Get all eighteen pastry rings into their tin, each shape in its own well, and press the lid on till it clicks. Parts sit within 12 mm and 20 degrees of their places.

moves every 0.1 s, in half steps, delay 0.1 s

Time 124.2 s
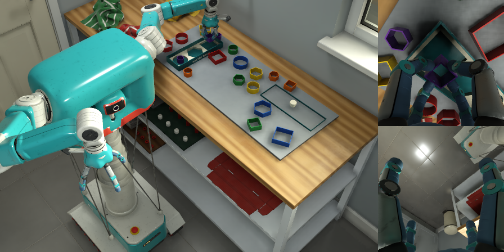C548 R434767441500600500575499566126t500427623i572500623m500572623r428500623e365737436 L523844708500600500565500424029t500522622i521500622m500479622r479500622e456796682

L499526502500502497500
L499534502
L499534502
L499528502
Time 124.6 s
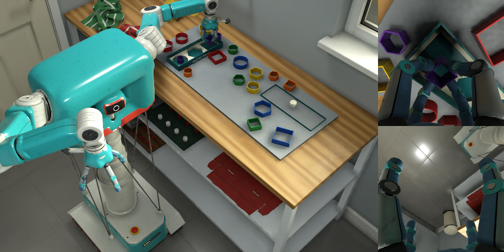C548 R434767441500600500575499566126t500427623i572500623m500572623r428500623e365737436 L523850708501600500564499423029t500522622i521500622m500479622r479500622e455799681

L500520500t500495498i492501497m500508497r508501497
L500510500t500498499i497500499m500503499r503500499
Lt500501500i501500500m500499500r499500500
L500500500t500502500i502500500m500498500r498500500
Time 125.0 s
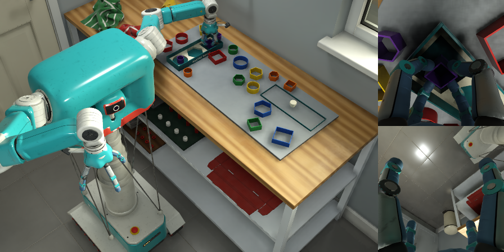C548 R434767441500600500575499566126t500427623i572500623m500572623r428500623e365737436 L523854708501600500564499423031t500522622i522500622m500478623r478500622e456800680

Lt500503500i503500500m500497500r497500500
hold
Lm500498500r498500500
L499496502t500502500i502500500m500498500r498500500
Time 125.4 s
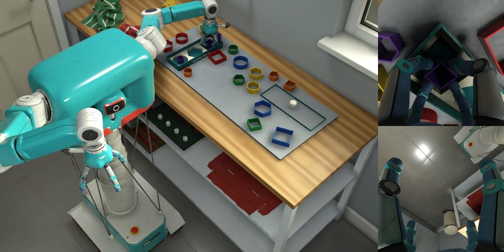C548 R434767441500600500575500566126t500427623i572500623m500572623r428500623e365737436 L523854708501600500564499423036t500525622i525500623m500475623r475500623e456800680

L499482502m500498500
L500468500t500502501r498500501
L498462499i501500501
L500466500e499492502
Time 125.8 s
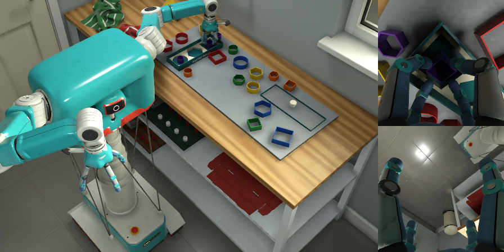C548 R434767441500600500575500566126t500427623i572500623m500572623r428500623e365737436 L523849708501600500564499423041t500527623i526500623m500473623r473500623e455797681

L500478500
hold
hold
hold
Lt500502500i504500501m500497501r496500501
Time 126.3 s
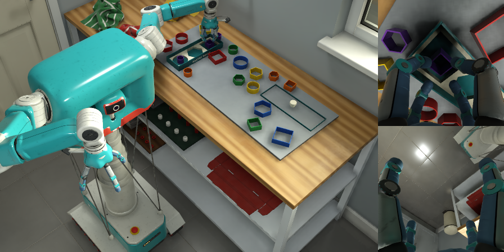C548 R434768441500600500575500566126t500427623i572500623m500572623r428500623e365737436 L523846708501600500564499423041t500528623i527500624m500473623r473500623e455797681

Lt500513503i517500504m500486504r479500503
Lt500526504i545500499m500470504r456500499
Lt500538500i554500491m500461500r447500491
Lt500530498i546500486m500467497r455500486
Lt500520496
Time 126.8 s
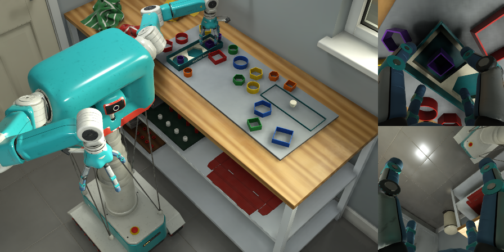C548 R434767441500600500575499566126t500427623i572500623m500572623r428500623e365737436 L523846708501600500564499423104t500559627i572500623m500441627r428500623e455797681

Lt500510497i514500492m500491497r487500492
Li509500493r491500494
Lt500501499i507500494r493500495
L500496503t500489500m500507500
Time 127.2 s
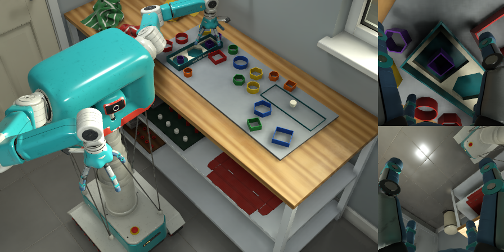C548 R434767441500600500575499566126t500427623i572500623m500572623r428500623e365737436 L523846708501600500564499423126t500573623i593500611m500428623r407500611e455797681

L500496503500504500500t500487500m500512500
L502496504500508500500t500488500m500511500
L502496504500508500500t500492499m500510499
L504496505500508500500t500494500m500511500
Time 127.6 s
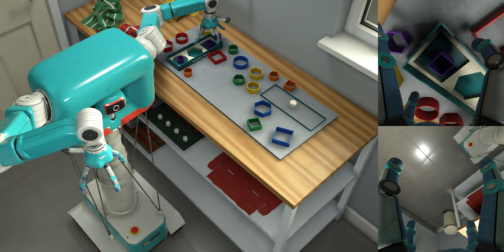C548 R434767441500600500575499566126t500427623i572500623m500572623r428500623e365737436 L523846709501600500561499421107t500559623i592500612m500440624r405500609e456796681

L505498506500508500500t500495500m500511500
L506498509500508500500t500495500m500512500
L507498510500508500500t500494500m500511500
L508496513500508500500t500493500m500512500
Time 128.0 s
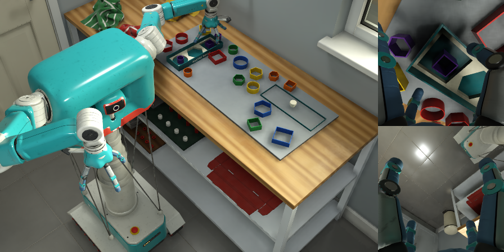C548 R434767441500600500575499566126t500427623i572500623m500572623r428500623e365737436 L525846710501600500556499417087t500553623i592500612m500452623r405500609e458795682

L509496511500508500500t500492500m500512500
L509498514500508500500t500492500m500512500
L511498515500508500500t500493500m500510500
L511498515500508500500t500489500m500506500
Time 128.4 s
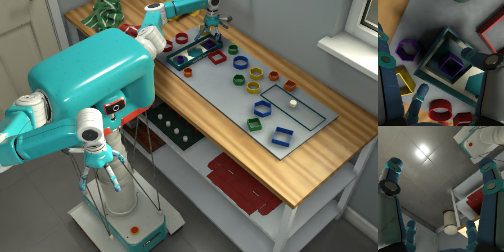C548 R434767441500600500575499566126t500427623i572500623m500572623r428500623e365737436 L527846713501600500551499414064t500543623i592500612m500466623r405500609e461794682

L512498518500508500500t500488500m500504500
L513498519500506500500t500494500
L513498519500506500500t500497499i503500497m500508498
L512498518500508500500t500497500i504500497m500501500
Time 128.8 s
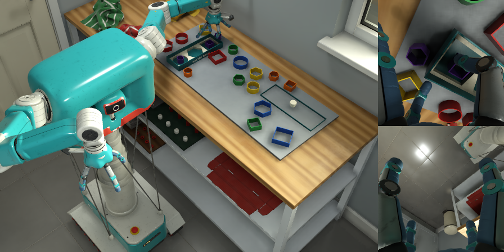C548 R434767441500600500575499566126t500427623i572500623m500572623r428500623e365737436 L529846717501600499547499412049t500533623i592500612m500471623r405500609e466793682

L512498518502508501500t500497500m500504499
L511498515502508501500t500493499i502500498m500506498r501500501
L511500515500508500500t500498500i503500497m500497500r499500499
L509500514500508500500i503500497m500496501
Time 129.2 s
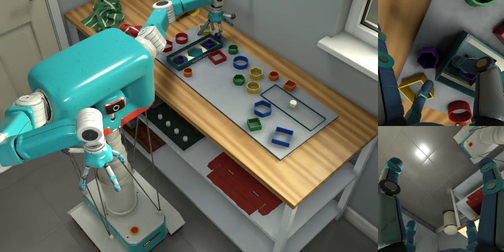C548 R434767441500600500575499566126t500427623i572500623m500572623r428500623e365737436 L532846721500600500541499409038t500528623i593500611m500477622r405500610e471791682

L508500513500508500500i502500498
L509502511500508500500
L507502510500508500500
L506502509500508500500i502500498
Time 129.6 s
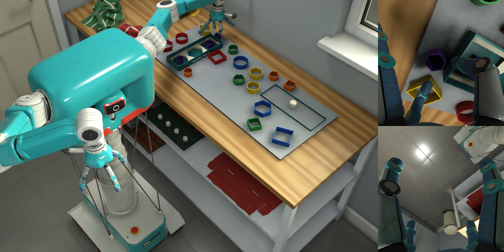C548 R434767441500600500575499566126t500427623i572500623m500572623r428500623e365737436 L533846723501600499536499407043t500528623i592500612m500472623r405500610e474791682

L504502508500508500500i502500498
L504504505500508500500i502500498
L502504504500508500500i502500498
L502502501500506500500
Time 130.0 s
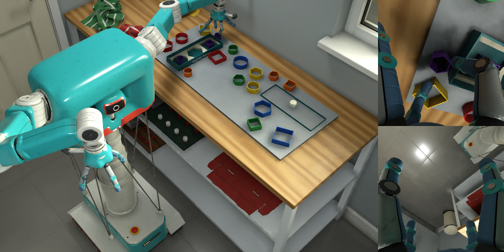C548 R434767441500600500575499566126t500427623i572500623m500572623r428500623e365737436 L534847725500600499530499405043t500528623i591500613m500472623r405500610e477791681

L500502500502506501500
Li504500497
L499500502500502500500
hold
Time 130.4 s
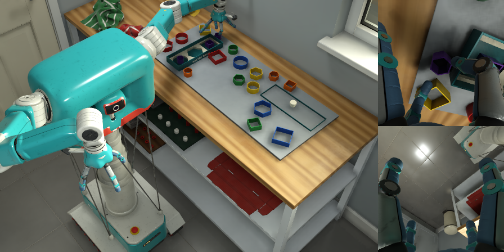C548 R434767441500600500575499566126t500427623i572500623m500572623r428500623e365737436 L535848725500600500526500403043t500528623i590500614m500472623r405500610e477791681

Li503500497
Li503500497
L500506500i503500497
L500520500
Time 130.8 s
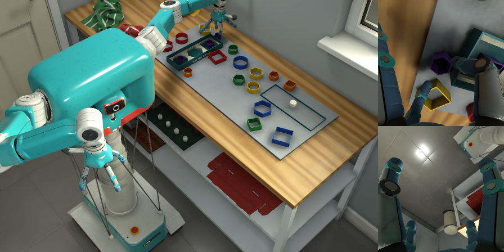C548 R434767441500600500575499566126t500427623i572500623m500572623r428500623e365737436 L535848725500600500526500403043t500528623i593500612m500472623r405500610e477791681

L500528500i503500497
L500524500i503500497
L499516502t500495500m500505500
L499508502
